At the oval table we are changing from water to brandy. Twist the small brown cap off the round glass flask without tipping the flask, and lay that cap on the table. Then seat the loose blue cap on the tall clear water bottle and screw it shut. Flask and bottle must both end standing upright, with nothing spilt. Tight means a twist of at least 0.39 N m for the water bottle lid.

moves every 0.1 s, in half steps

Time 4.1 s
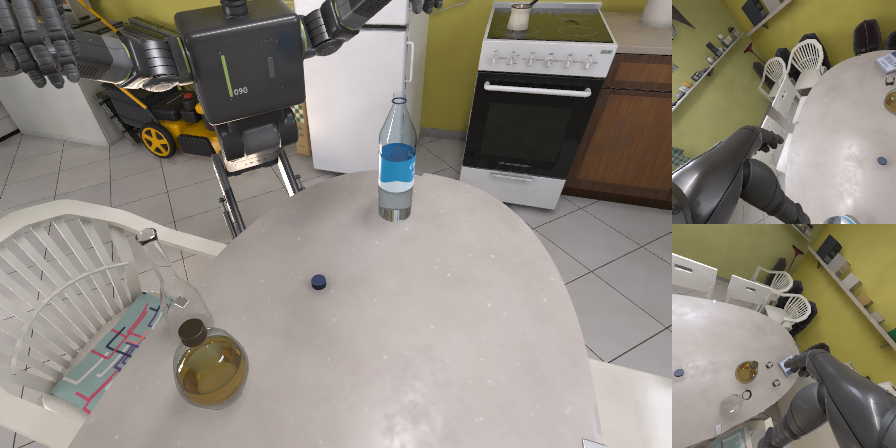C541 R415535379500600500541500409096t515488623i521606624m504606625r487607622l472604602e354539429 L523534422500600500459500591096t515512623i521394624m504394625r487393622l472396602e544528504

R501498503 L501498503
R502504501 L501504503e503514490
R503518499e508528488 L503518499e508542473
R504536497502500501500e510550478 L502538496502500501500e511572459
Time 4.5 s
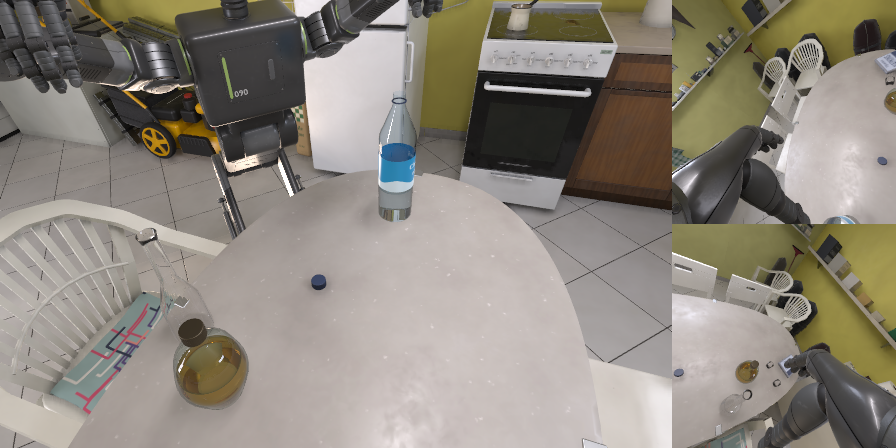C541 R415538379500600500541500409096t515488623i521606624m504606625r487607622l472604602e354541428 L524536422500600500459500591096t515512623i521394624m504394625r487393622l472396602e544531502

R502552496e511566472 L503554495e514588451
R502560496e506570474 L504562497e517592455
R501554503e502568477 L502556501e514586460
R500546504e506560478 L500546504e510574465
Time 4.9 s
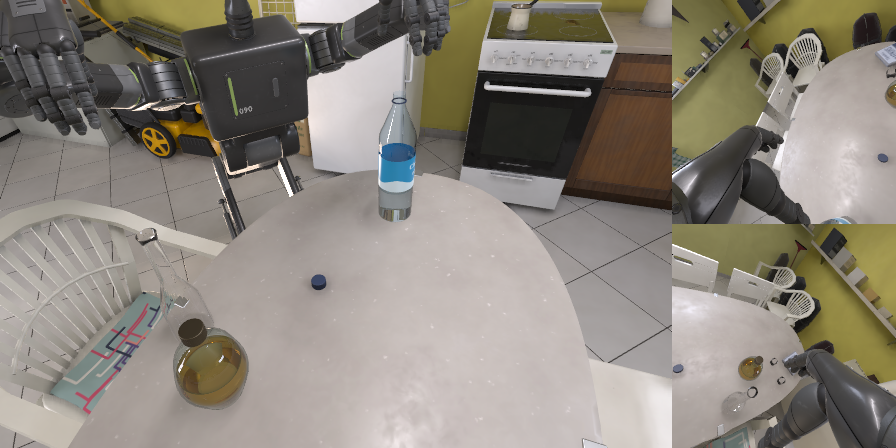C541 R416550377500600501541501409096t515488623i521606624m504606625r487607622l472604602e355555423 L524549420499600501459499591096t515512623i521394624m504394625r487393622l472396602e548549493

R500536504e509552480 L499538506e504562469
R500540504e510556478 L500542504e506562469
R501544503e511560477 L501544503e508558475
R501540503e513558477 L499540502e509546486
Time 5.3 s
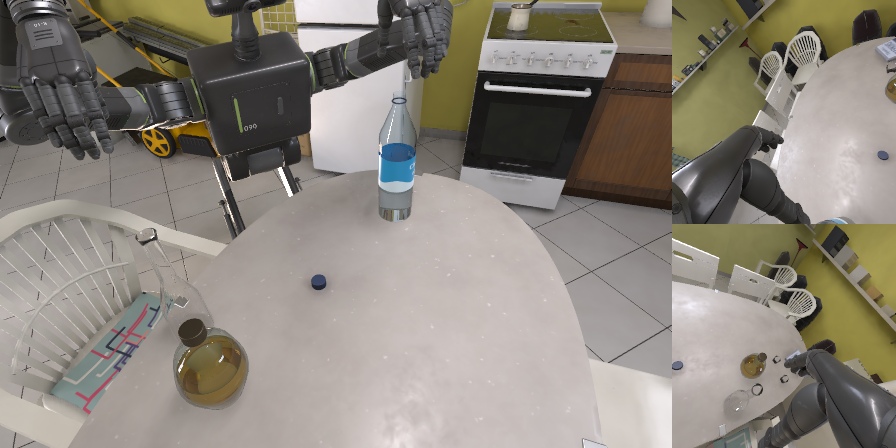C541 R416559377500600501541501409096t515488623i521606624m504606625r487607622l472604602e356566419 L524557420500600501459499591096t515512623i521394624m504394625r487393622l472396602e549562487

R498534508e513554477 L498534508e510536494
R497522512e517548479 L497522512e506528496
R497506512498500499500e516528485 L497506512498500499500e501514498
R497494510 L497496510
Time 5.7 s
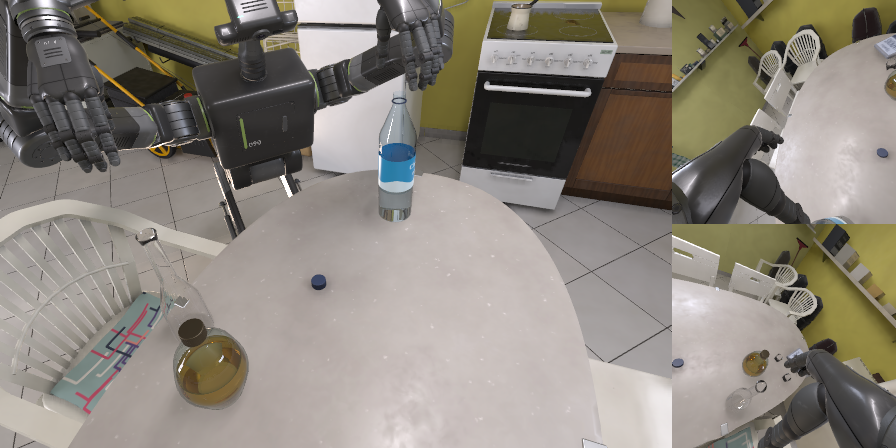C541 R415563379500600501541500409096t515488623i521606624m504606625r487607622l472604602e359576415 L524561421500600500458500591096t515512623i521394624m504394625r487393622l472396602e551567486

hold
hold
L502502501
hold
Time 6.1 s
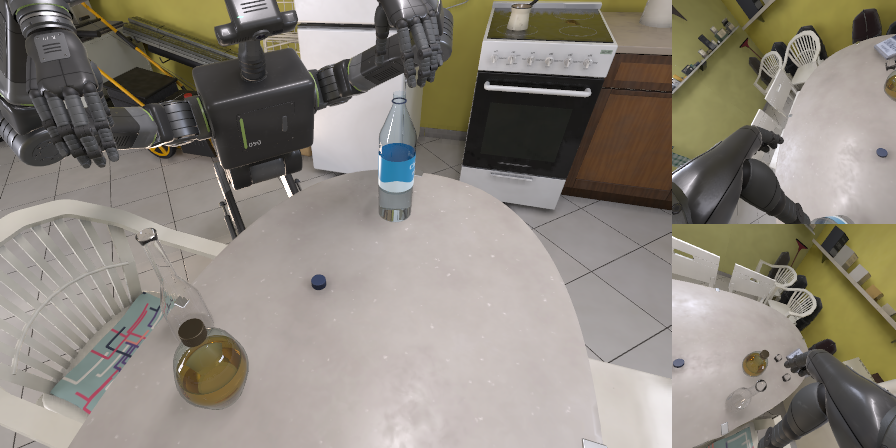C541 R415563379500600500541500409096t515488623i521606624m504606625r487607622l472604602e359575415 L523561422500600500459500591096t515512623i521394624m504394625r487393622l472396602e550567487

hold
Lt500504499i500495498m500498499
Lt498512494i500491495m500491495r500495497l500498499
Lt501519489i500480487m500483489r500487492l499491494
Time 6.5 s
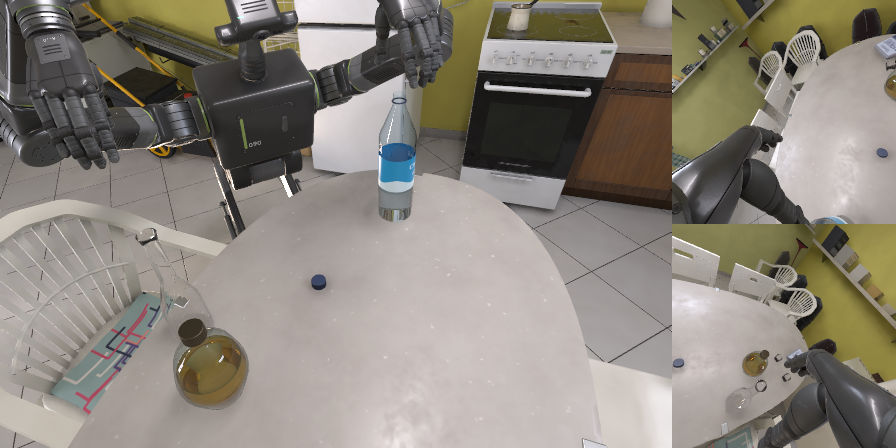C541 R415563379500600501541500409096t515488623i521606624m504606625r487607622l472604602e359575415 L523561422500600500459500591096t514520620i521389622m504389622r487391620l472395602e550567487

Lt501519486i500480485m500482487r500483489l499487490
Lt502513489i500485488r500483487l498483484
Lt499507493i500493492m500491492l498487487
Lt497502497i500498497m500495496r500493494
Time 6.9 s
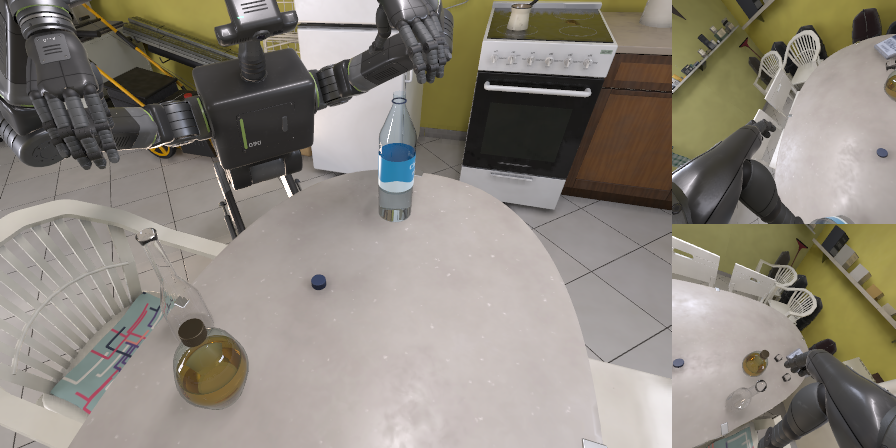C541 R415563379500600501541500409096t515488623i521606624m504606625r487607622l472604602e359575415 L523561422500600500459500591096t515536607i521371608m504372609r487372606l470377586e550567487

Lt499501499l499496495
L499498502t500497502i500502502m500502502r500501501l501501501
L494496495499498502500t501495504i500503502m500502501
L486492487496496505500t501498502i500502502m500502502e490488497
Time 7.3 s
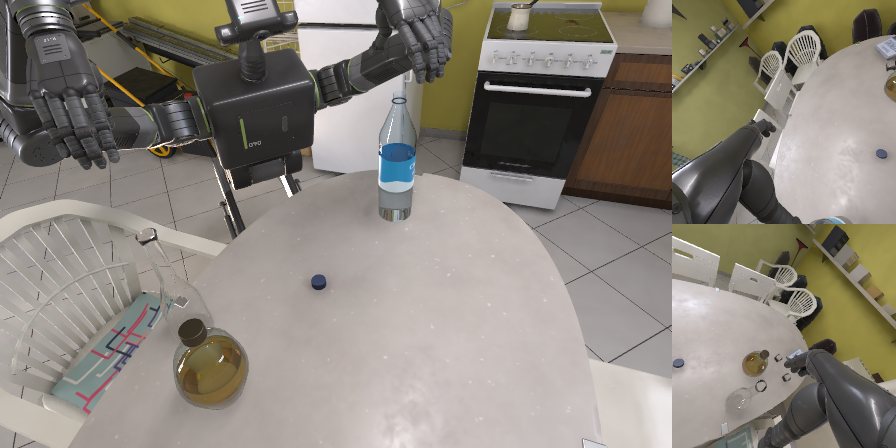C541 R415563379500600501541500409096t515488623i521606624m504606625r487607622l472604602e359575415 L523561421499600500458500591096t515533609i521373609m504372610r487372606l471378588e550567486

L474488472494492508500t500494504i500503502m500502501l500499499e481474502
L462480460490486511500t500486508i500508504m500505502e469460501
L445474443486480515500t500498501i500501501m500501501e452454490
L437470432484478519500t500505497i500497499m500499500e440462473
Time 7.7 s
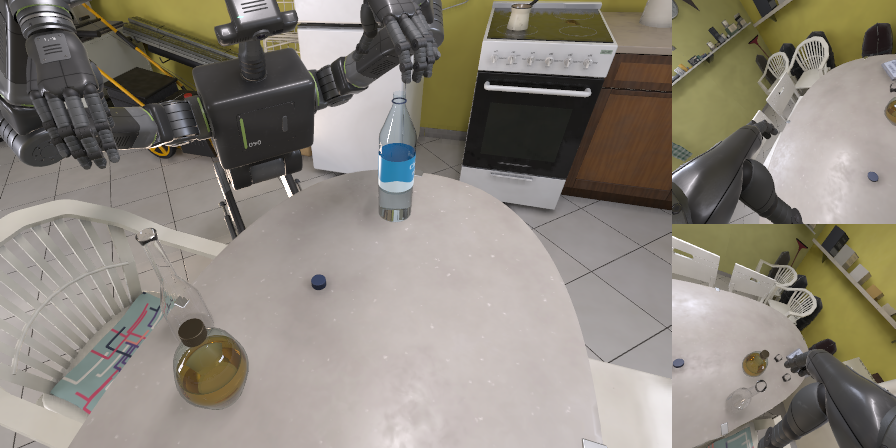C541 R415563379500600500541500409096t515488623i521606624m504606625r487607622l472604602e359575415 L514557411491599492448502586096t515526614i521377611m504375611r487372607l470377586e544560486

L431468423483476521500t500509494i500495498e429472459
L430468420482476520500
L427468421481474522500
L426472423481476522500
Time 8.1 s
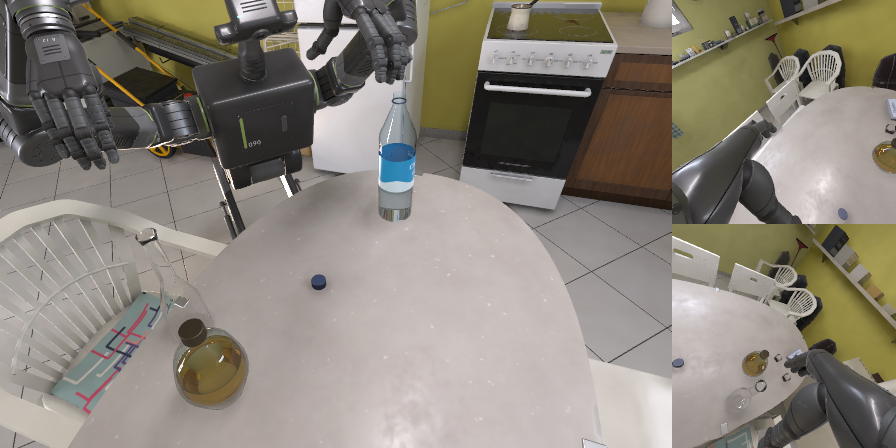C541 R415563379500600501541500409096t515488623i521606624m504606625r487607622l472604602e359575415 L499551394479595479434502575096t515533609i521373610m504373611r487372607l470377586e528555477

L426476423480478524500
L427482421477482525500e413498463
L427490421476484526500e419498475
L426498423474488527500e430500480
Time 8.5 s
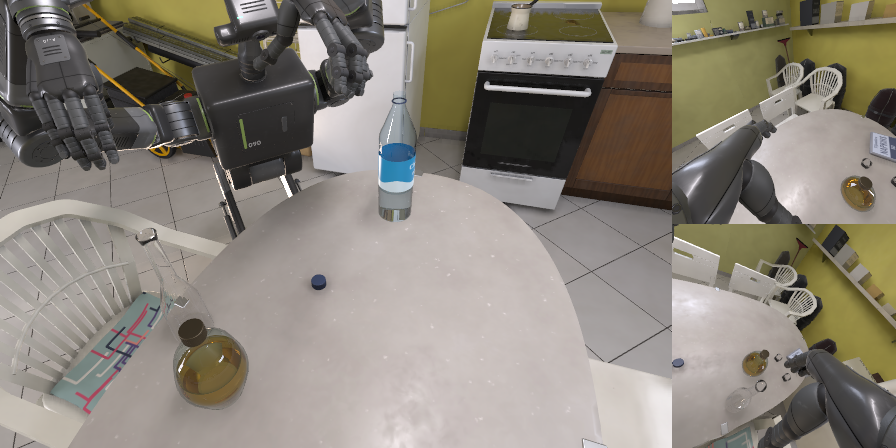C541 R415563379500600501541501409096t515488623i521606624m504606625r487607622l472604602e359575415 L483548377467586463425500566096t515533609i521373610m504373611r487372607l470377586e510553470

L425504424471492528500e447512477
L429512426470496530500e465526470
L432522430470502530500e486536469
L434530433468504529500e501540470
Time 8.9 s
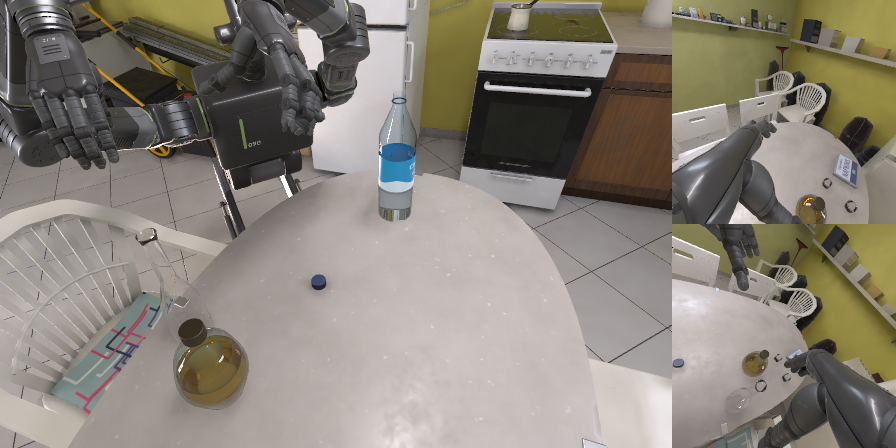C541 R415563379500600501541500409096t515488623i521606624m504606625r487607622l472604602e359575415 L469549363454572448424498565096t515533609i521373610m504373611r487372607l470377586e502557465

L436536434469506527500e500538473
L437536437468508529500e498538472
L436538439468510529500e492546470
L436546439469510527500
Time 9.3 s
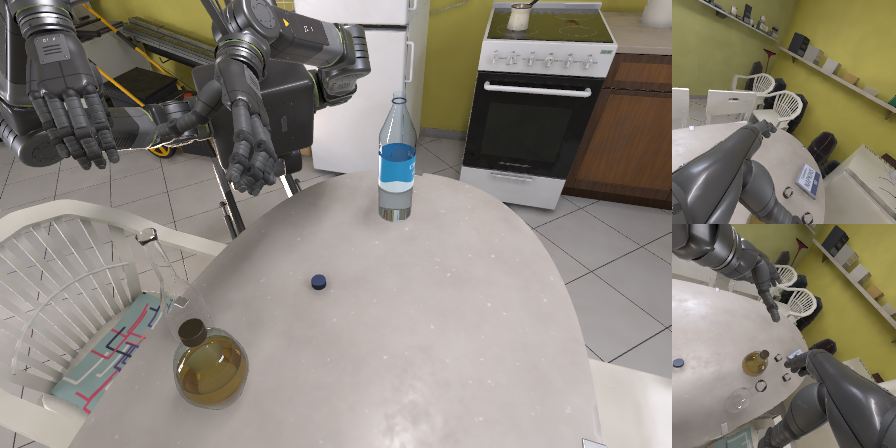C541 R415563379500600501541500409096t515488623i521606624m504606625r487607622l472604602e359575415 L454557347437546437429498570096t515533609i521373610m504373611r487372607l470377586e502565460

L441556438470508526500
L445568443473506525500
L456582452477506520500
L466588464482504514500
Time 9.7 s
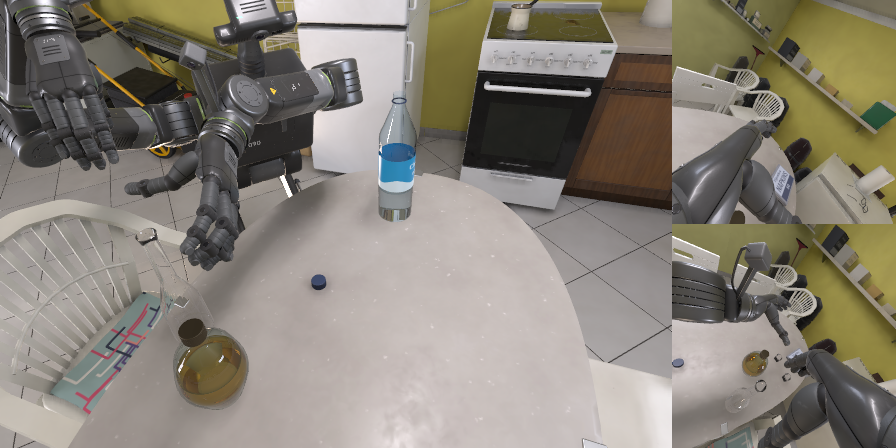C541 R415563379500600501541500409096t515488623i521606624m504606625r487607622l472604602e359575415 L443571335429525434432500573096t515533609i521373610m504373611r487372607l470377586e497577453

L480594477489502508500
L488594488495502506500
L495594493
L498588495
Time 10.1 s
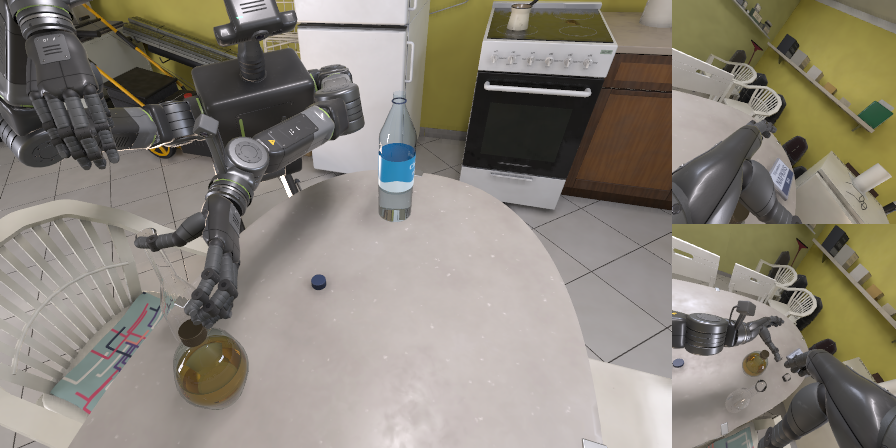C541 R415563379500600501541500409096t515488623i521606624m504606625r487607622l472604602e359575415 L441590332427520435433500574096t515533609i521373610m504373611r487372607l470377586e498589450

L499576497
L500560500
L499540502
L502524501
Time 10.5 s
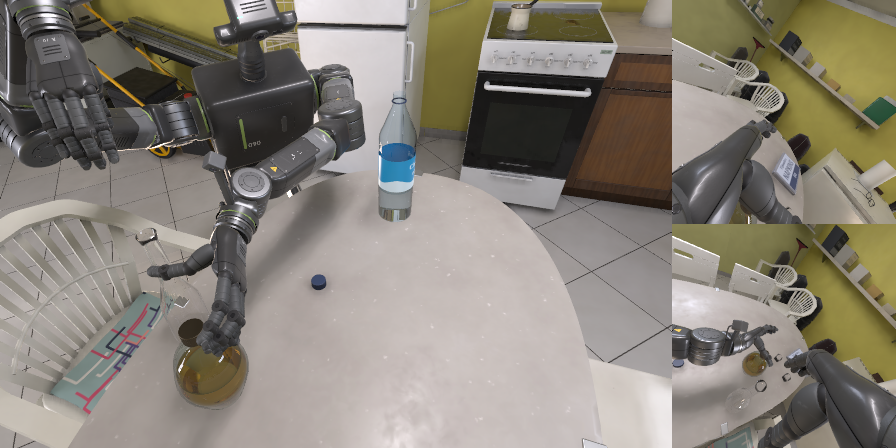C541 R415563379500600501541500409096t515488623i521606624m504606625r487607622l472604602e359575415 L440601331427520434433500574096t515533609i521373610m504373611r487372607l470377586e498597448

L501508503
hold
hold
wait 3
L502496505
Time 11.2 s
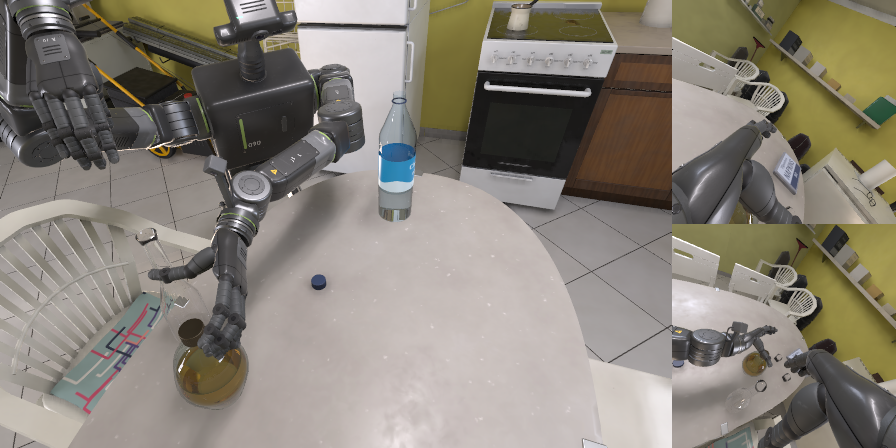C541 R415563379500600501541500409096t515488623i521606624m504606625r487607622l472604602e359575415 L440602331427521434433500574096t515533609i521373610m504373611r487372607l470377586e498598448

L503494508
hold
hold
hold
R504502500500502500500t500501501i500499501m500498500r500498500l500499501 L500508504
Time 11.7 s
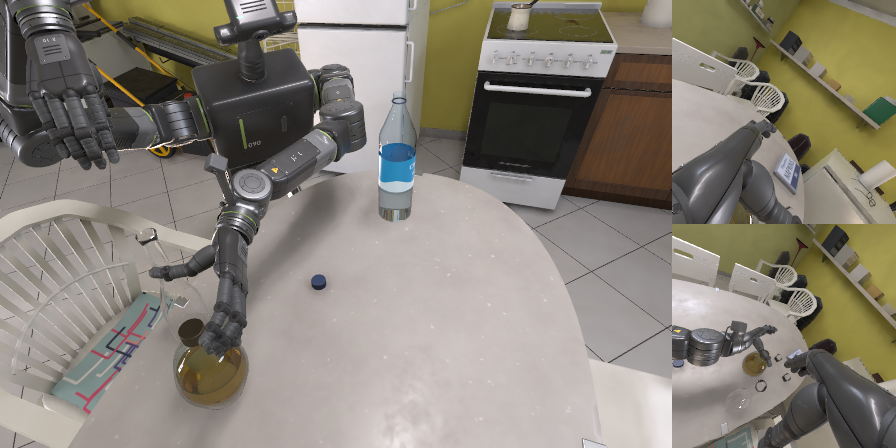C541 R415563379500600501541500409096t515488623i521606624m504606625r487607622l472604602e359575415 L441602331427521434433500574096t515533609i521373610m504373611r487372607l470377586e499598448

R507506495498508499500t500507501i500493501m500493500r500493500l500495503e496500503 L500520504e497528496
R511514485497514501500t500511501i500488501m500488500r500488500l500492504e496496505 L503540504e500546496
R516520476499522502500t500514501i500486501m500488500r500488500l501492504e497492505 L505556504e501552498
R523528466500530500500t500513500i500488500m500488500r500488500l501492504e502488505 L504568506e500552500
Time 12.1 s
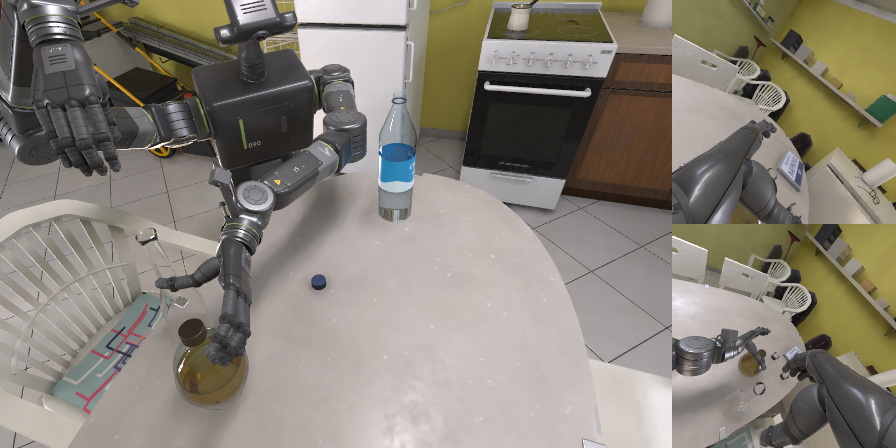C541 R417566376500600500533500406081t515499624i521593626m504595625r488595622l472597606e359574416 L441609331427521434433500574096t515533609i521373610m504373611r487372607l470377586e500605448

R528536460500536500500t500512500i500489500m500488500r500488500l500493503e506484505 L502572505e497552501
R530540457500538500500t500505500i500498500m500498500r500493500l500492502e513482504 L502574505e495552502
R530542452500540500500t501519499i500491500m500494500r500495500l500493501e526486497 L502570505e492550503
R530540452498542499500t500502500i500498500 L500562509e494544504
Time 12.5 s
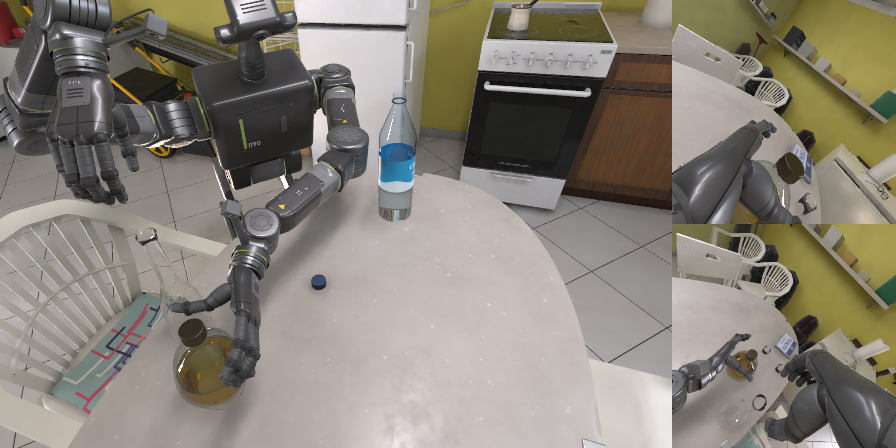C541 R422574366500600501507501400059t515512624i521584626m504587625r488585622l473587609e362570417 L441624332427521434433500574096t515533609i521373610m504373611r487372607l470377586e500615448

R531542453498542499500t500512499i500493499l500498500 L501560512
R531544453497542501500t499494500i500501500 L499556511
R531544453499542502500 L501552512t500500502i500502502m500502502r500502502l501502502e489552510
R531542453500542500500i500503500 L499546511t500499501m500500501e487546509
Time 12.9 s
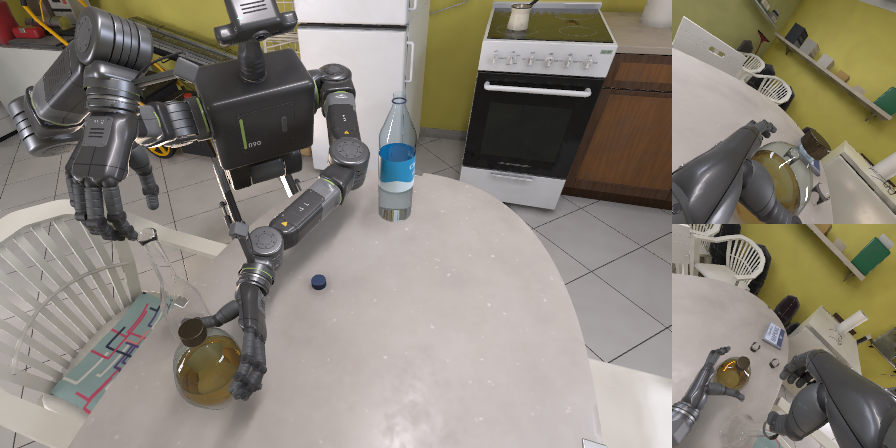C541 R428583356500600500478500402052t515515624i521581626m504582625r488583622l473585609e371571413 L441636333427521434433500574096t515533609i521373610m504373611r487372607l470378587e500624450

R531542453500540500500 L497540510t500491506i500507504m500503502l500501501
R531544453498540499500 L498528508t500498501i500502501m500501500
R530542452497540501500 L499514506t500500501i500503502m500503502r500503502l500501501
R530542452497542501500 L500504504t500497503i500507506m500507506r500508506l501506506
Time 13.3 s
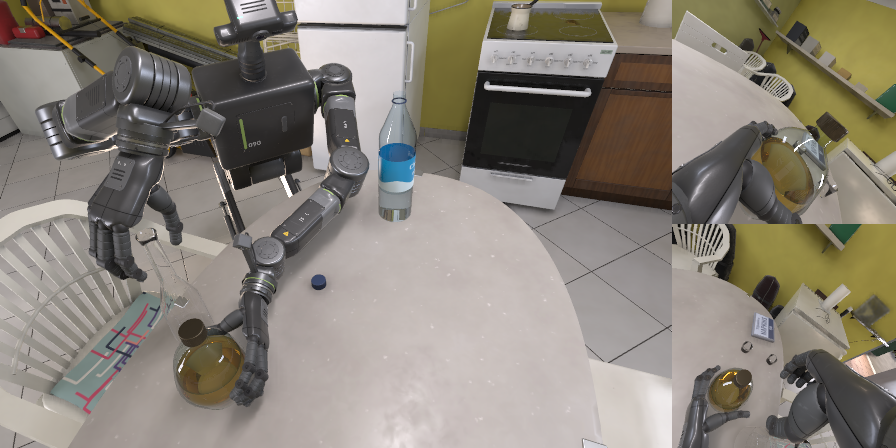C541 R434592346500600500452500413055t514512624i521582625m504582625r488583622l473585609e385572410 L440643334427521434433500574096t515529612i521378613m504376613r487374609l470379588e499630451

R531542453499542502500 Lt500491506i500511508m500511509r500512509l501509508
R531542453500540500500 Lt500490506i500512508m500512508r500511508l501509508
R530540457500538500500 Lt501493504i500513507m500513507r500512507l501510508
R521538470497528501500 L500496504t500501501i500500499m500513505r500513505l501510508
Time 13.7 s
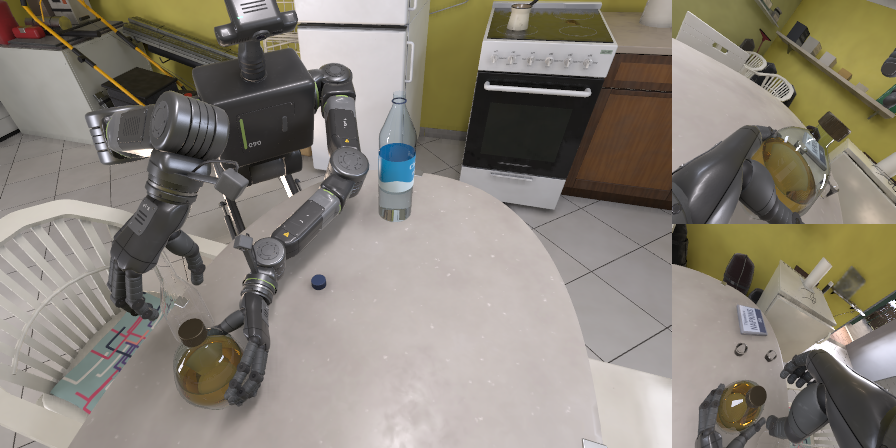C541 R440601336500600501429501429055t514512624i521582625m504582625r488583622l473585609e406576409 L441643334428521434433500574096t515521618i521387621m504389623r488388619l472390598e499630451

R512534484497518501500 Lt500509494m500512502r500512503l500510507
R503524495 Lt500497500i499508503m500499499r500504501l500505503
R499514502 Lt501479506i499517507m500501500r500502501
Lt501460511i499526508m500504501r500502501
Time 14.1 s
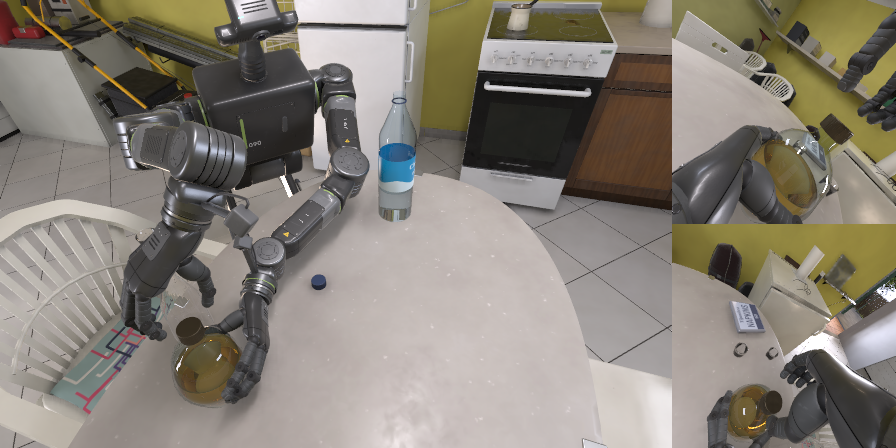C541 R442607333500600500424500435055t514512624i521582625m504582625r488583622l473585609e412579409 L440643334427521434433500574096t516523617i521391623m504392624r487395621l472400604e499630451

R500500504 Lt500462508i499525506m500509501r501505501
Lt500467505i499528506m500512501r501506501l500499499
Lr501507501
Lt498469504i499528506
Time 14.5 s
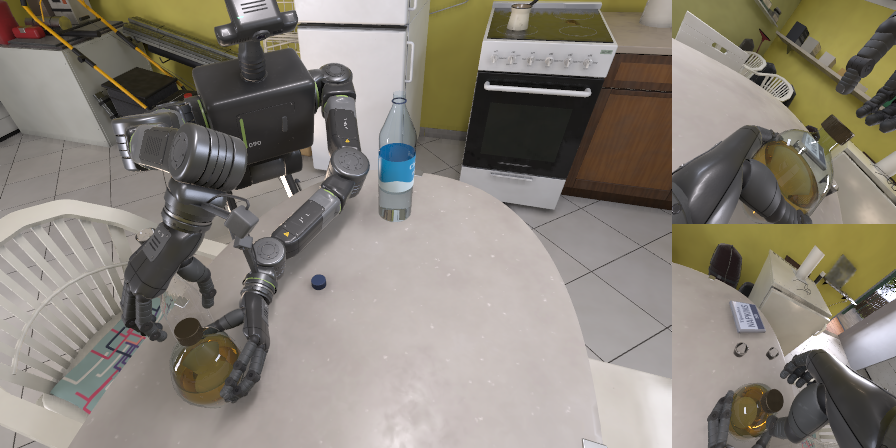C541 R442607333500600500424500435055t514512624i521582625m504582625r488583622l473585609e412579409 L441643334427520434433500574096t517514622i522392623m504394624r487396622l473402605e499630451

Lt497469503
hold
hold
hold
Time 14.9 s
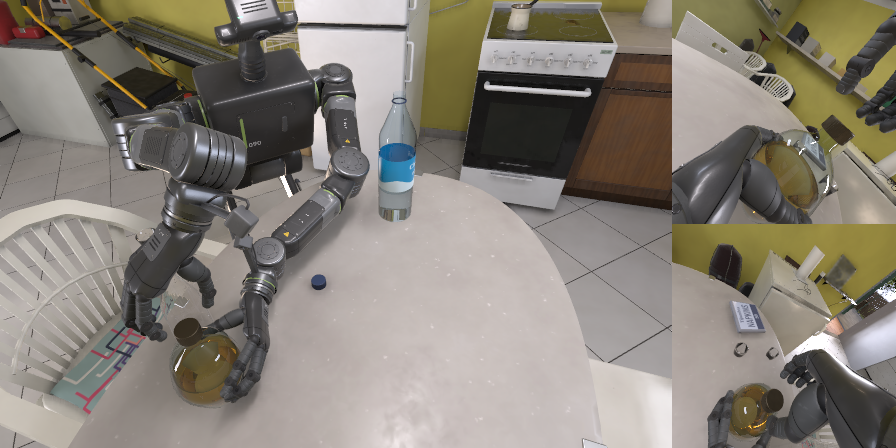C541 R442607333500600500424500435055t514512624i521582625m504582625r488583622l473585609e412579409 L441643334427520434433500574096t517514622i522392623m504394624r487396622l473402606e499630451

Lt496469503i498527506m501511501r501507501
R499496506 Lt495470503i498526506
R500496509
Lr502508502
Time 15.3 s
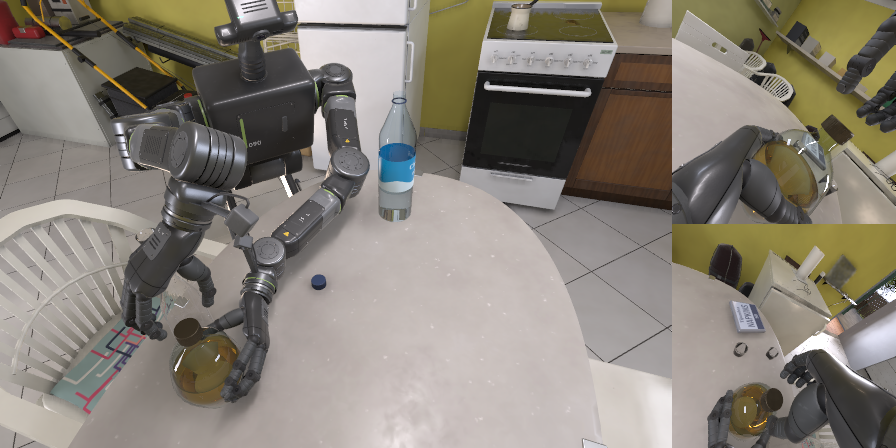C541 R442607334500600500424500435055t514512624i521582625m504582625r488583622l473585609e411579409 L440643335427520434433500574096t517514622i522390623m504393624r487395621l473402606e499630451

R500496504
Lt494471503m501513501r502509502
hold
R498502504500502500500
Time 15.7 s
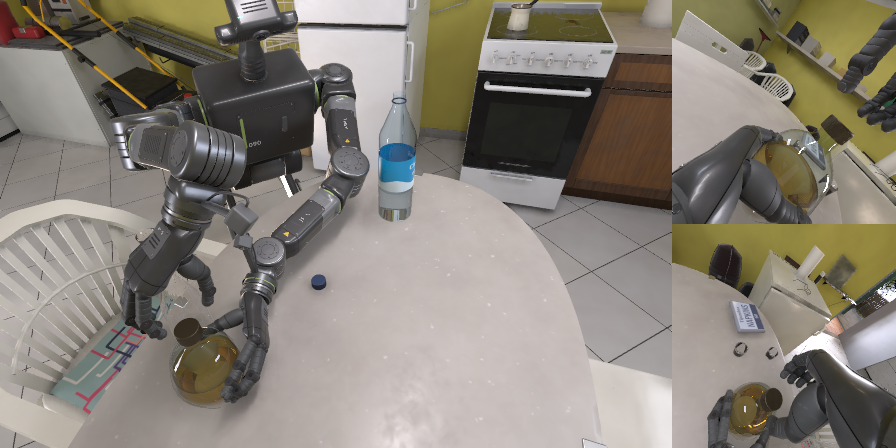C541 R442607334500600500424500435055t514512624i521582625m504582625r488583622l473585609e411579409 L440643335427520434433500574096t517514622i522390623m504393624r487395622l473402606e499630451

R496508505500508500500
R494520504500516500500t501502500i500499500r500497500l500497500 Lt493472502
R494536504500526500500t501510500i500495500m500497500
R494544504500530500500t500501500i500499500m500499500
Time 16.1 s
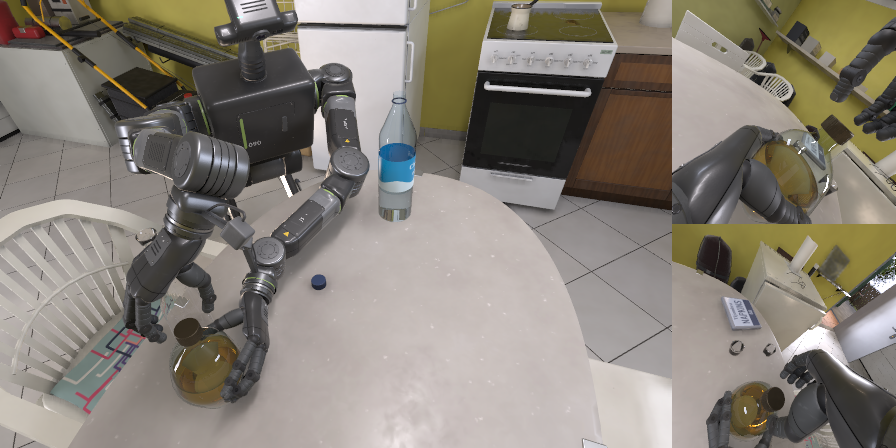C541 R441611334500600500418500443052t515515624i521581625m504582625r488581622l473582609e414581409 L440643335427520434433500574096t516514622i522390623m504393624r487395622l473402605e499630451

R496536505500524500500t501511499i500494500m500496500
R497522505500516500500t500497500i500500501m500499500
Ri500500501
Ri500502500 Lt492473502i498528506r502509502
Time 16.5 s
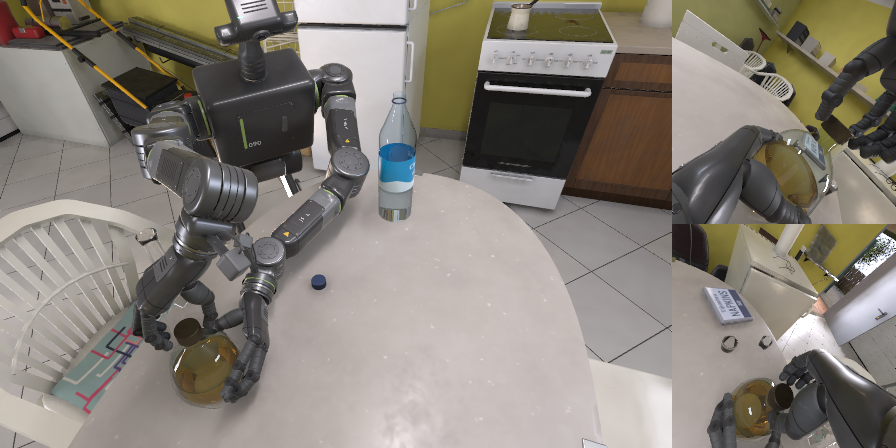C541 R440617334500600501411500454047t515517624i521579626m504579625r488580622l473582609e418585409 L440643335427520435433500574096t516514622i522390623m504393624r487395622l473402605e499630451

hold
Rt500505500i500494499m500495500r500495500l500496500
Rt500511500i500488500m500490500r500490500l500491500 Lt492474502i498531506r503510502
Rt500512500i500488500m500488500r500488500l500489500
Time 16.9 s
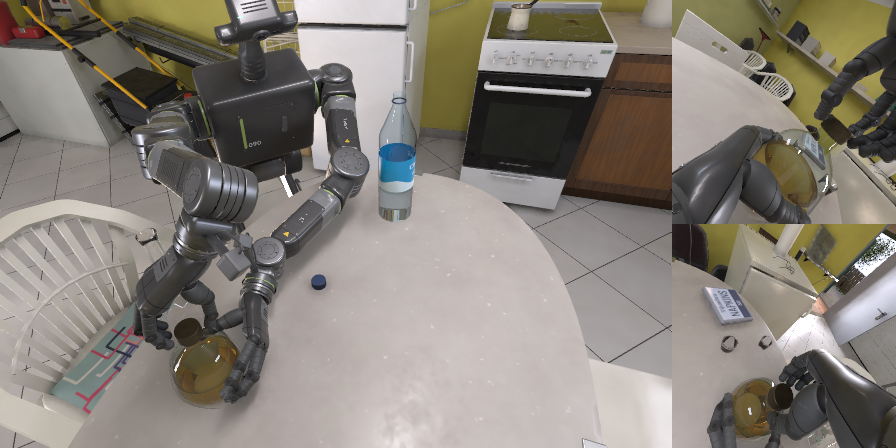C541 R440617334500600501411500454040t515519624i521574625m504575625r488576622l472578609e418585409 L440643335427520435433499574096t516513622i522391623m504392624r488394621l473402605e499630451

Rt500511500i500488500m500488500r500488500l500489500
Rt500504499i500497499m500498499 Lt491475502m501514502
Rt501517495i499490497m500497498l500496500
Rt503532488i499484494m500493496
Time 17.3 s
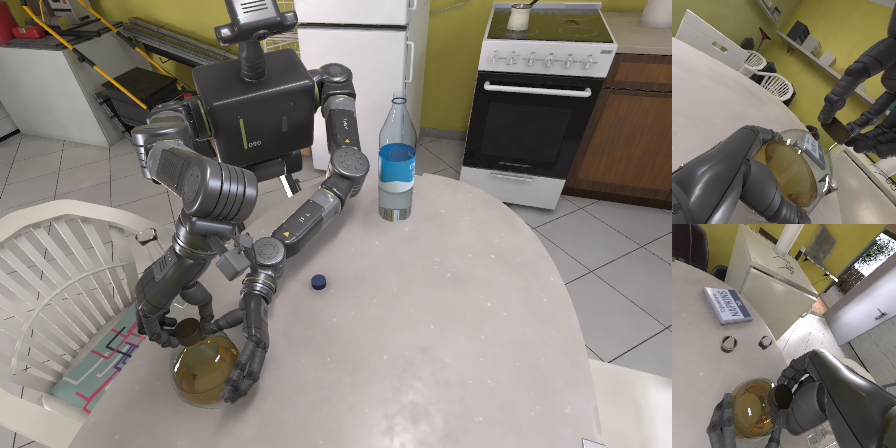C541 R440617334500600501411500454030t515524624i521568626m504569625r488564622l472567609e418585409 L440643335427520435433499574096t516513622i522391623m505392624r488394621l473401605e499630451

Rt504538484i499479493m500490496
Ri499478492
Rt504537484i499475492m501487496r500498500l500497500
hold
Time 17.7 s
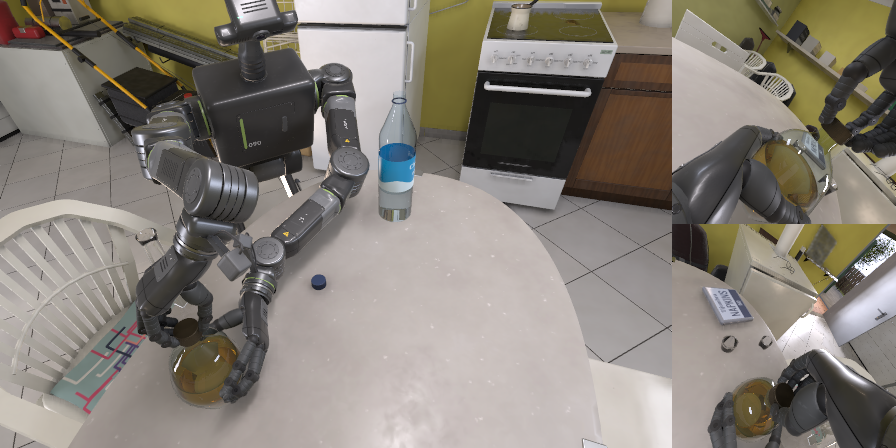C541 R440617334500600501411500454027t515527624i521569625m503569625r488563622l472566609e418585409 L440643335427520435433499574096t516513622i522391623m505392625r488394621l473401605e499630451

Rt504536484 Lt491476502m500515501r502511502
hold
hold
R500498504500484500500
R500498504500462500500
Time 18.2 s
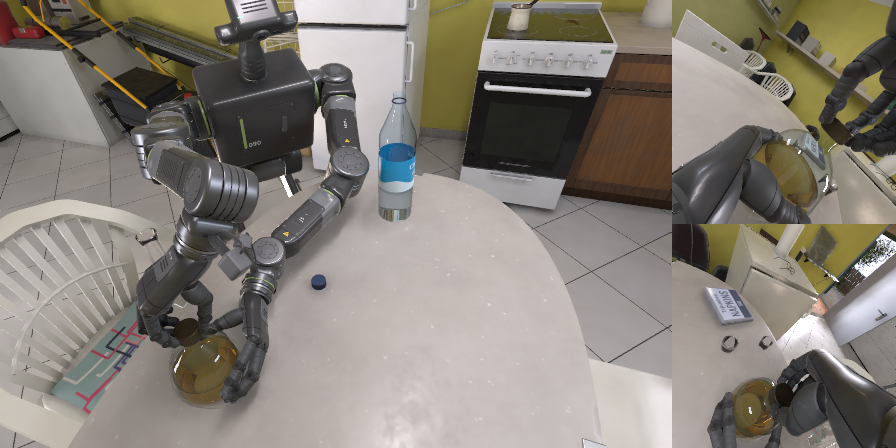C541 R441617334500600501413500451027t516527624i521569626m503569625r488562622l472563609e416585409 L440643335427520435433499574096t516513622i522391623m504392624r488394622l473401605e499630451

R497498505500446500500
R500498504500438500500
R503498504500434500500t497536484i500474491
R505498504501432498500 L501498503
